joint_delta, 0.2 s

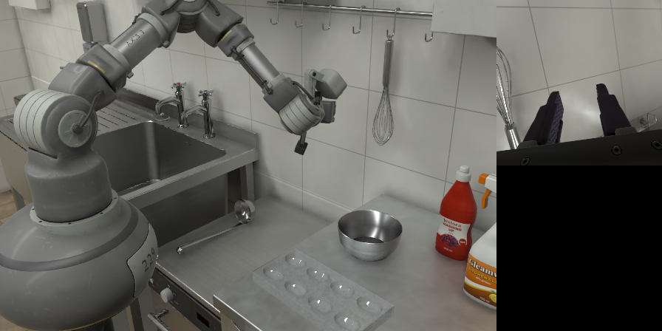R joints -58 58 -46 106 -45 -85 44, 518 406 1197, 24 94 -25, -97 25 0, 44. Torso joints 324. Camera 475 -784 1586, -12 90 -42, 99 10 -5

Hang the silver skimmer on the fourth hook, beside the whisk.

R371475477607490647508500
